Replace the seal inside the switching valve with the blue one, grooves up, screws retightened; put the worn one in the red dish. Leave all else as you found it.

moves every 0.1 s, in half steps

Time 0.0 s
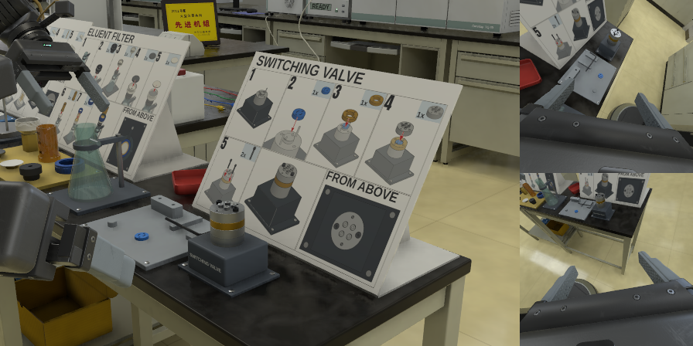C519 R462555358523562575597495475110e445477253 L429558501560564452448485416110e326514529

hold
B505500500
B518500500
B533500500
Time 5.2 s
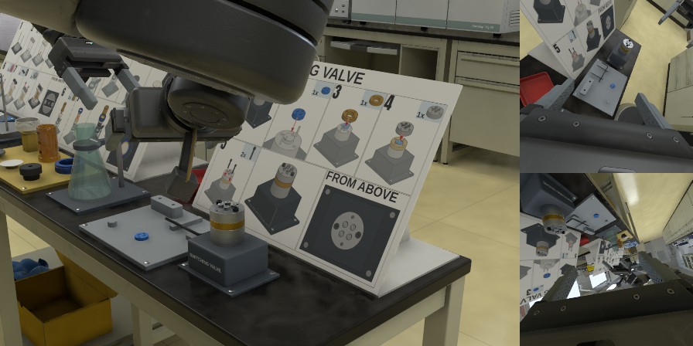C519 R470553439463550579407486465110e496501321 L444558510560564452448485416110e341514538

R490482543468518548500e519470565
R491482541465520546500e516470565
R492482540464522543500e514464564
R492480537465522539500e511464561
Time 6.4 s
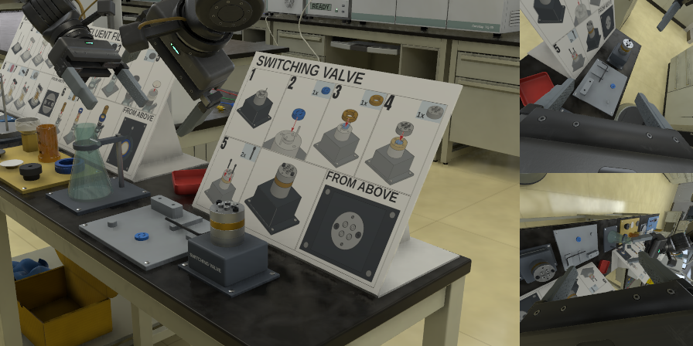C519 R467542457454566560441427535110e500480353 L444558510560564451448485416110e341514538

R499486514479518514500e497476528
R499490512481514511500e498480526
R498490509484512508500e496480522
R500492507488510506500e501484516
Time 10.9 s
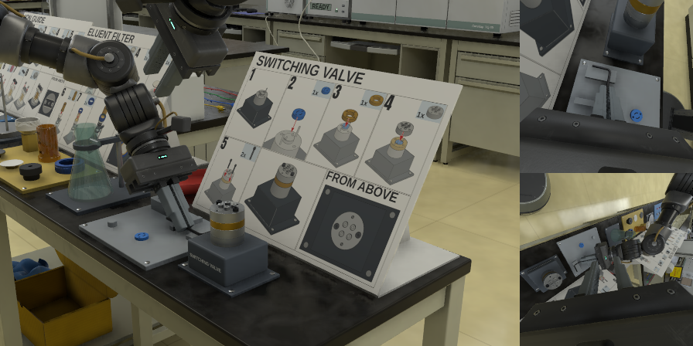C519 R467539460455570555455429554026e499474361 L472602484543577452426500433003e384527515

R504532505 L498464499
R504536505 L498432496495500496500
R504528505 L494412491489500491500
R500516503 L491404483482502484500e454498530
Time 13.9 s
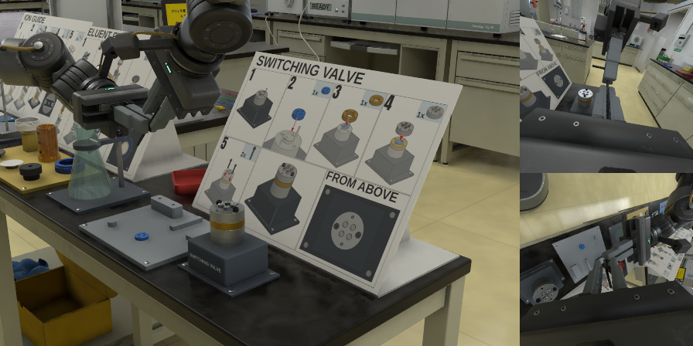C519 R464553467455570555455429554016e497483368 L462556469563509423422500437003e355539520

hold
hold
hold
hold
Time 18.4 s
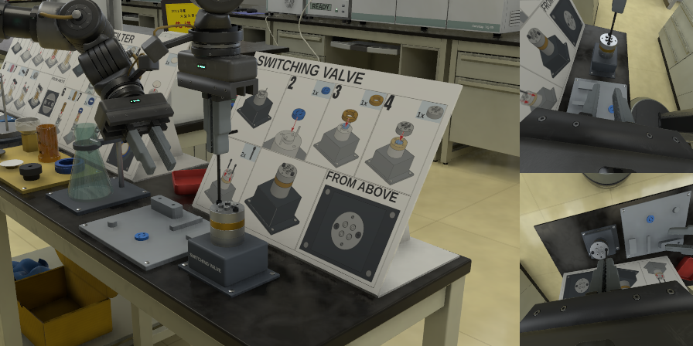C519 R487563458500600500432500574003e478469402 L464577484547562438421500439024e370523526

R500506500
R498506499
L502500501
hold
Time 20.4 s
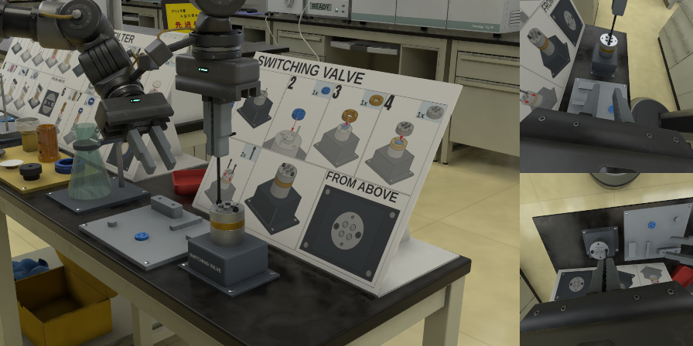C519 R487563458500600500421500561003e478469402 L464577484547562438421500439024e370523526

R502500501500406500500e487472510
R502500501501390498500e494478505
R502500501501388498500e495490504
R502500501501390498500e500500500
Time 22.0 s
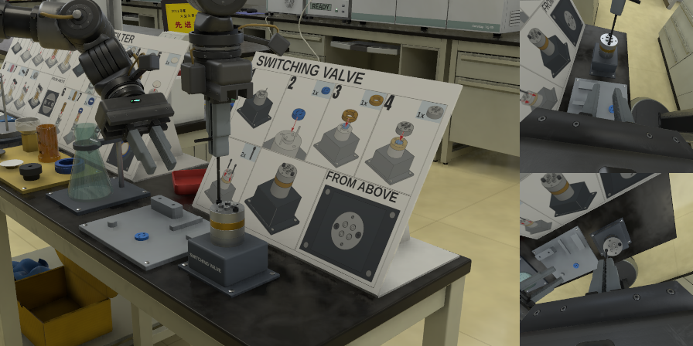C519 R487563459501600500549500413003e476464404 L464577484547562438421500439024e370523526

hold
hold
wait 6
R498498499500458500500e502500497
R498498499500416500500e502500497
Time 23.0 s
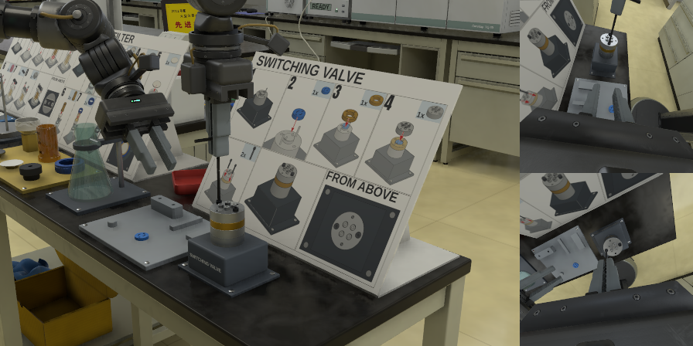C519 R487563459501600500557500418003e476465403 L464577484547562438421500439024e370523526

R498498499500390500500e501498498
R498498499499384502500e500498500
R500498497499382502500e500498500
R500498497500384500500e500500500
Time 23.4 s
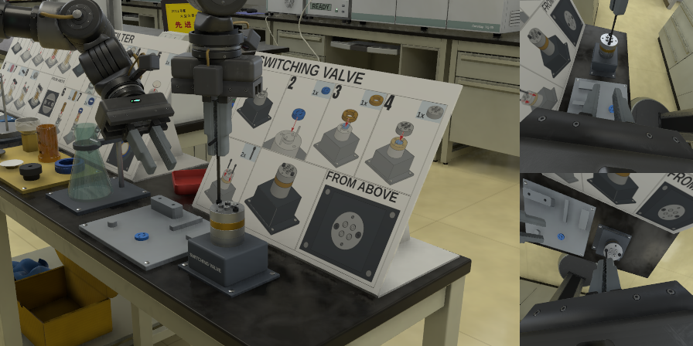C519 R487563459500600501599500483003e477464403 L464577484547562438421500439024e370523526

R500498497500382500500e501500498
R500498497498382499500e500500500
R500498497498382499500e498498503
R501498498498382499500e499498502
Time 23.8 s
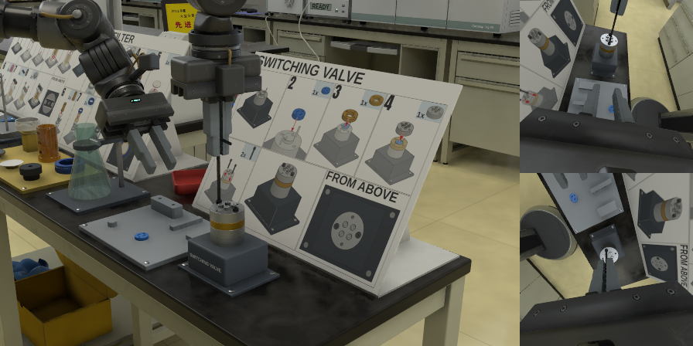C519 R487563459500600501579499562003e477464403 L464577485547562438421500439024e370523526

R501498498498382499500
R501496498498390499500
R501492498
R501488498498494499500
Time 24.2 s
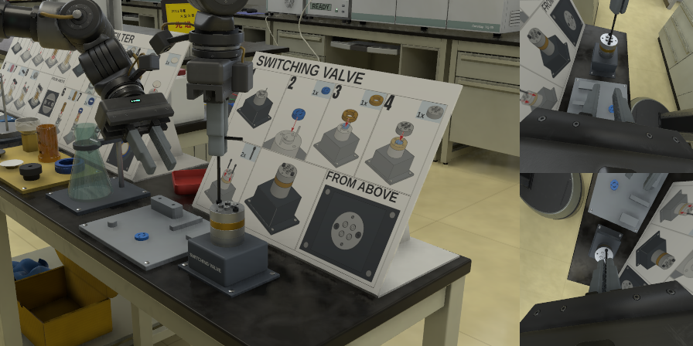C519 R487563459499600500521500598003e475462404 L464577484547562438421500439024e370523526

R501490498500554500500
R500496500500594500500
R500500500500614500500
R498500499500620500500
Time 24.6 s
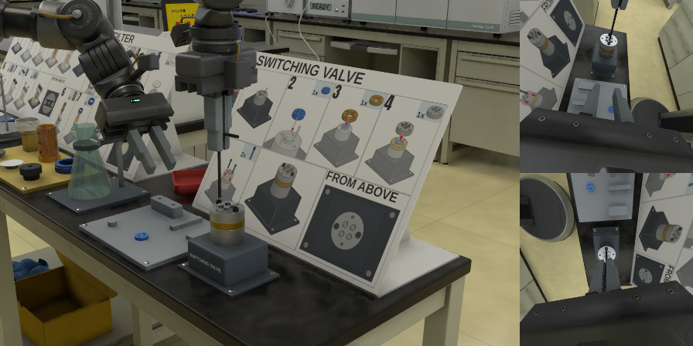C519 R487561458500600500569500572003e477464403 L464577484547562438421500439024e370523526

R498500499500618500500
R498500499500616500500
R500500500500618500500
R500500500500618500500e505518496
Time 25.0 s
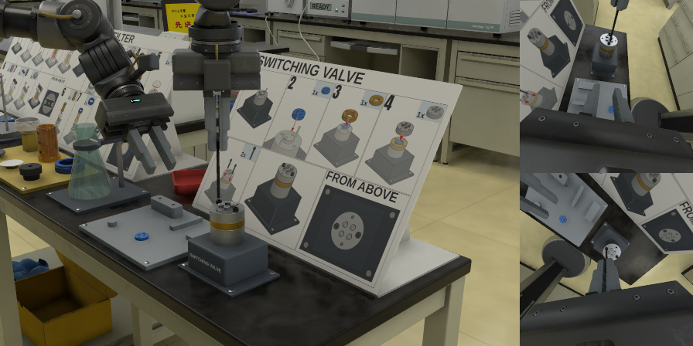C519 R487561458500600501600500497003e479470401 L464577484547562438421500439024e370523526

R500500500500618500500e500506500
R500500500500618500500e500500500
R497498500500616500500e500502500
R498500499500618500500e500500500
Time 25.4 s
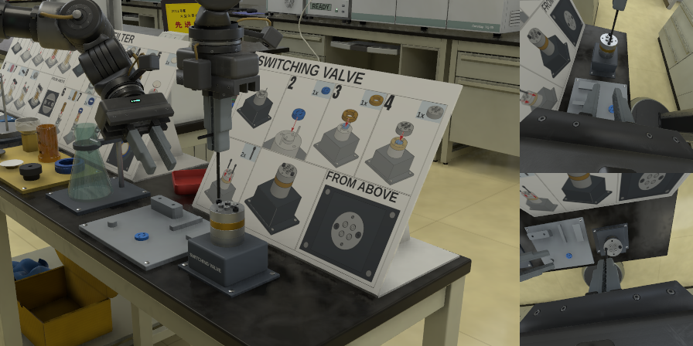C519 R487562458500600500565500424003e479471401 L464577484547562438421500439024e370523526

R498498499500618500500e500502500
R500498500500618500500e499500502
R500500500499618502500e500500503
R500500500499618502500e500498503
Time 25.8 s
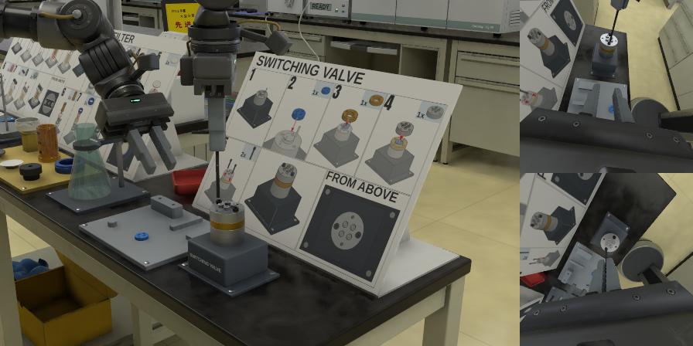C519 R487561458500600500487500401003e479472401 L464577484547562438421500439024e370523526

R498500499500618500500e500496500
R498500499500618500500e501502498
R501500498500618500500e501506498
R501500498500618500500e500502500
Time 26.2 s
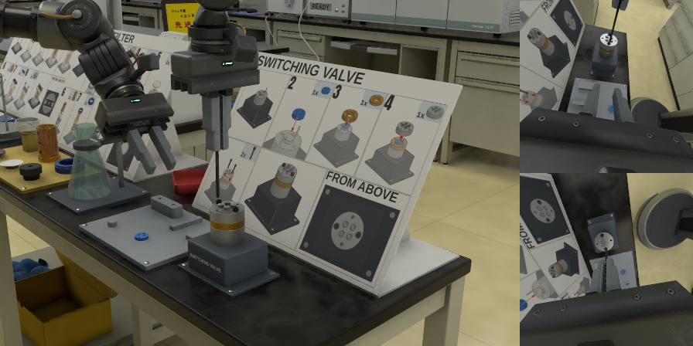C519 R487561458500600500418500443003e479472401 L464577484547562438421500439024e370523526

R500500500500618500500e503496500
R497498500500618500500e499492502
R498500499500618500500
R500500500500616500500e500504500
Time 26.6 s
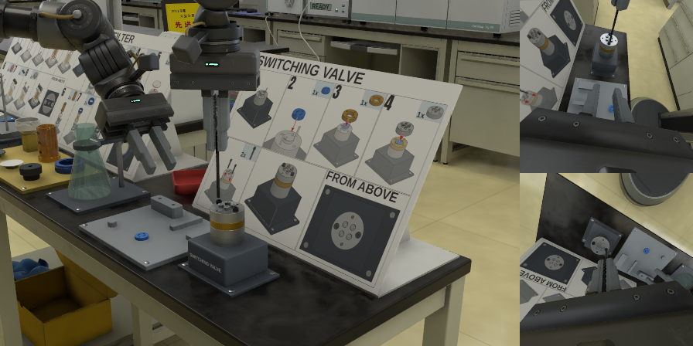C519 R486561458501600500402501522003e479472401 L464577484547562438421500439024e370523526

R501502498502604501500
R500500500502586501500e504504495
R498498499500550500500
R498498499500520500500
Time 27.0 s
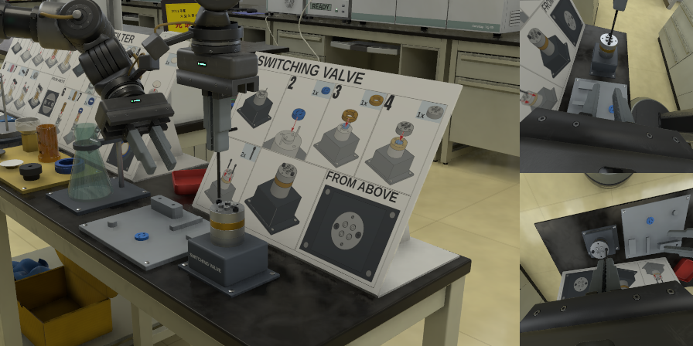C519 R487562458500600500431500573003e480473401 L464577484547562438421500439024e370523526

hold
hold
hold
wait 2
R500502500
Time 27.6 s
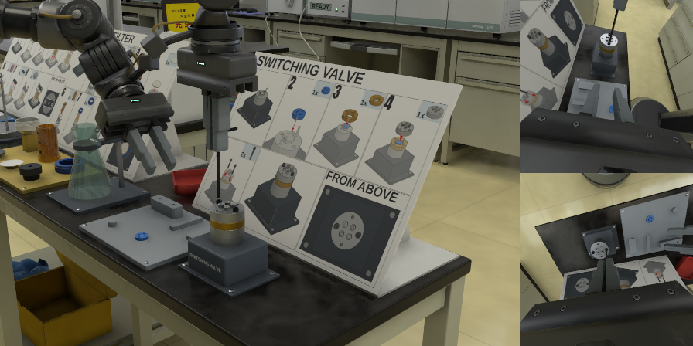C519 R487561458500600501433500574003e480473400 L464577484547562438421500439024e370523527

hold
hold
hold
R500500500
R500502500
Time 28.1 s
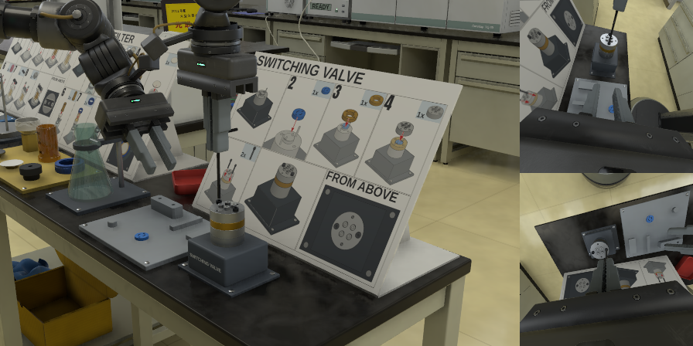C519 R487562458500600501433500574003e480473401 L464577484547562438421500439024e370523527

R500504500
R500504500
R500506500
R500506500
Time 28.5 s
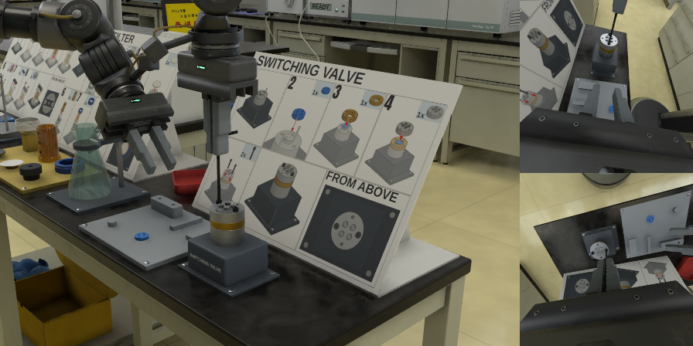C519 R487563458500600500433500574003e480474401 L464577484547562438421500439024e370523527

hold
hold
hold
R502500501500484500500
R502500501500462500500
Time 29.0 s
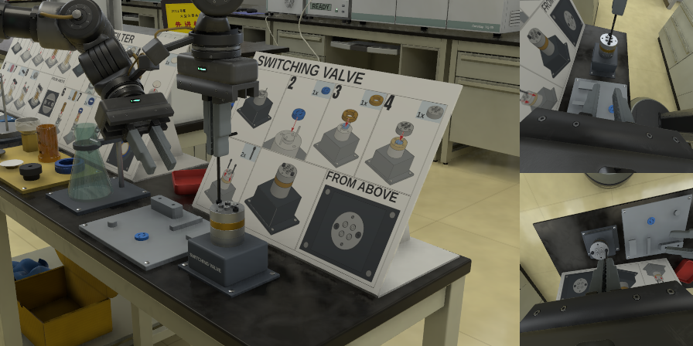C519 R487563458500600500427500569003e479474401 L464577484547562438421500439024e370523527

R502500501500430500500
R502500501501404498500
R502500501501390498500
R502500501501386498500e492468507
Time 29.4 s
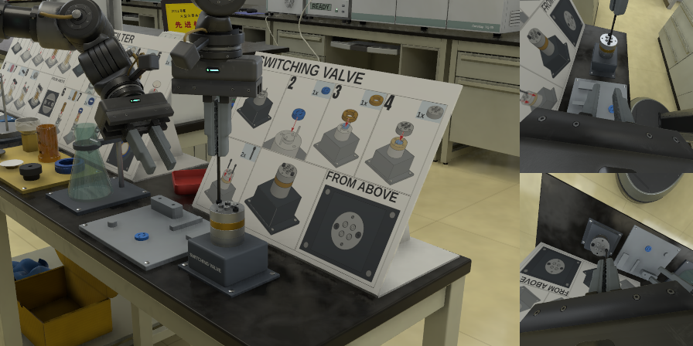C519 R487563458499600500400499508003e479471402 L464577484547562438421500439024e370523527

R500500503501388498500
R500500503501388498500
R500500500501386498500
R500500500501386498500e496490502
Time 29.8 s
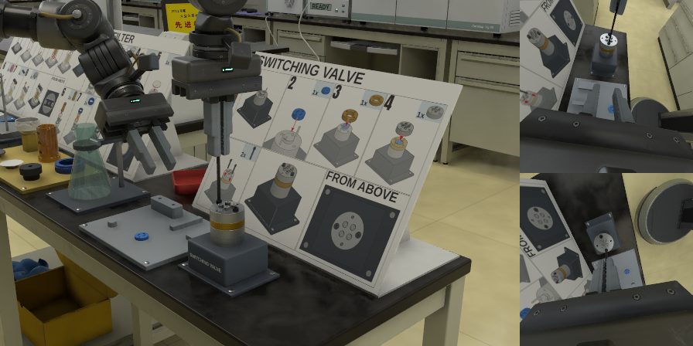C519 R487563458500600500425500434003e477465403 L464577484547562438421500439024e370523526

R500500500500386500500e497496500
R500500500500386500500e500502500
R500500500500386500500e500498500
R500500500501388498500e505506496
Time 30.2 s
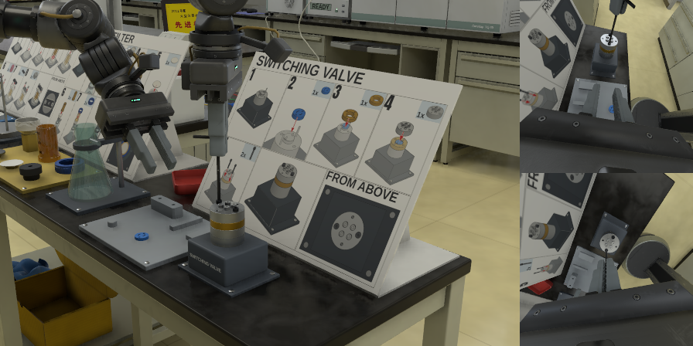C519 R487563459500600500495500400003e476464404 L464577484547562438421500439024e370523526

R500500500501386498500e501502498
R500500500500384500500e501500498
R500500500500386500500e500498500
R500498500500386500500e501498498
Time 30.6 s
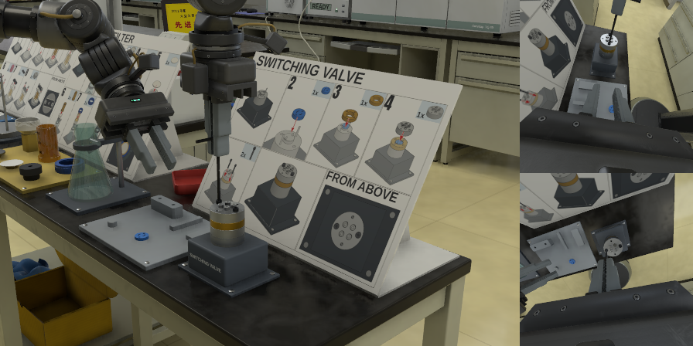C519 R487563459500600500569500427003e477465403 L464577484547562438421500439024e370523526

R500498500500386500500e501500498
R500498500500386500500e501500498
R500498500500388500500e501498498
R500498500500388500500e500500500
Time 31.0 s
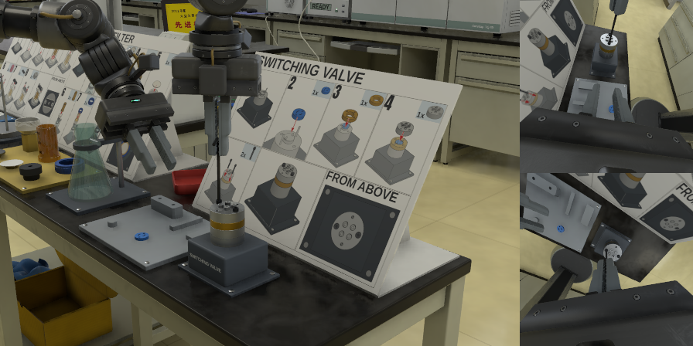C519 R487563459500600500600500499003e477465403 L464577484547562438421500439024e370523526

R500498500501386498500e500498500
R500498500500386500500e501500498
R500498500500388500500e501500498
R500498500500386500500e501498498
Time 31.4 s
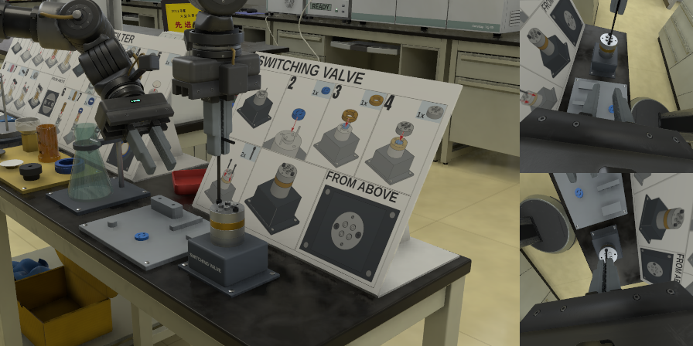C519 R487563459500600500570500571003e477465403 L464577484547562438421500439024e370523526

R500498500501384498500
R500498500500396500500
R500492500500440500500
R500488500500496500500
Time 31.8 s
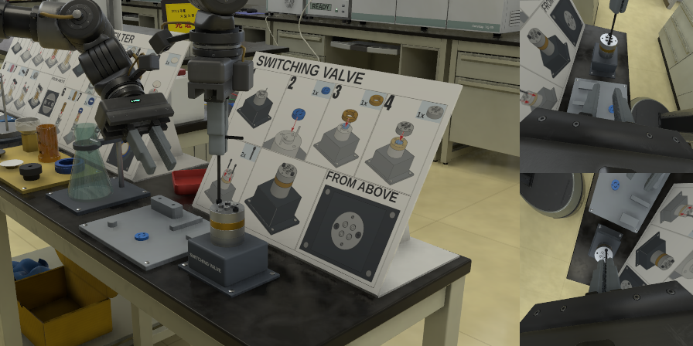C519 R487562459499600500521500598003e475462404 L464577484547562438421500439024e370523526

R500488500500556500500
R501496498500596500500
R501500498500614500500
R500502497500618500500
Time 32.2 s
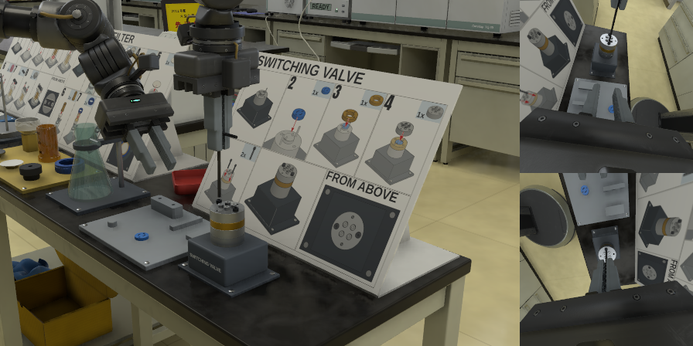C519 R487561459500600501576500564003e477465403 L464577484547562438421500439024e370523526

R498500499500618500500
R500500500500618500500
R500500500500618500500e505520496
R500500500500618500500
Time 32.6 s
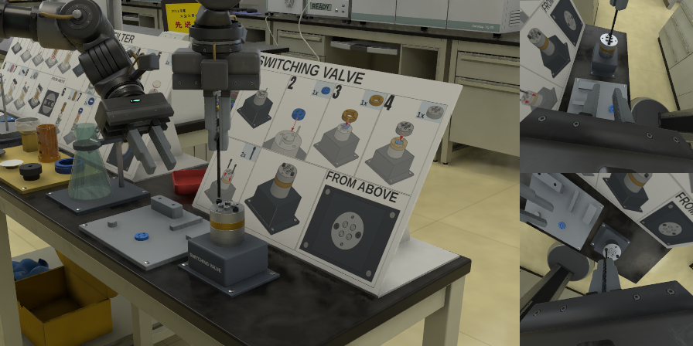C519 R487561459500600501599500486003e479470401 L464577484547562438421500439024e370523526

R498500499499618502500e500514500
R498500499499618502500e499502502
R500500500500616500500e500498500
R500500500500618500500e500496500
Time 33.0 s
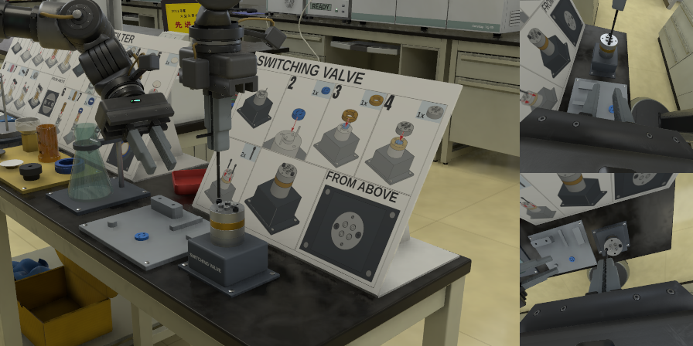C519 R487562459500600501556500417003e479471401 L464577484547562438421500439024e370523526

R500500497500618500500
R498498499500616500500e501504498
R500500497499618502500e496500502
R500500500499618502500e496492505
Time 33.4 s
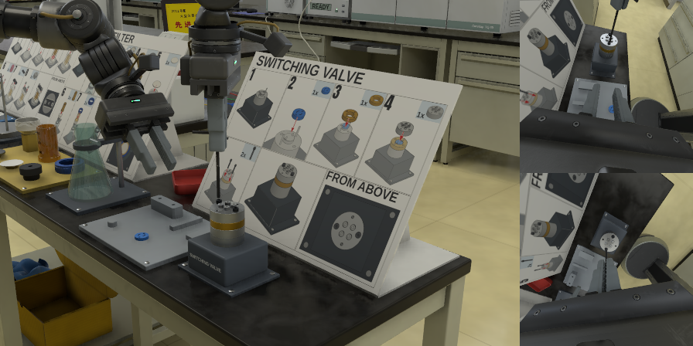C519 R487561458500600500477500403003e479472401 L464577484547562438421500439024e370523526

R500500500500618500500e499492502
R498500499500618500500
R500498500500618500500e500500500
R500500497499618502500e499498502
